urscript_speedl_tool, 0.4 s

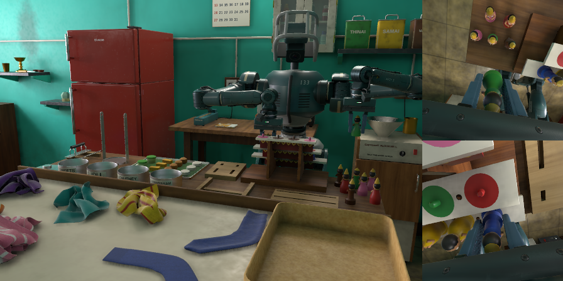R 237 356 1465, 0 100 0, -94 0 34, 34. L 555 263 1354, 0 100 0, -94 0 34, 34. Base. Camera 475, 0 22 98, 100 -1 0

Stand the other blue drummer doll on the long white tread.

speedl(in_tool([0.000, 0.000, 0.025, 0.01, 0.01, 0.00]), a=5) # right
rq_move(254) # right
speedl(in_tool([0.000, 0.000, 0.000, 0.00, 0.00, 0.00]), a=5) # left
rq_move(254) # left
set_base([0.000, 0.000, 0.000])
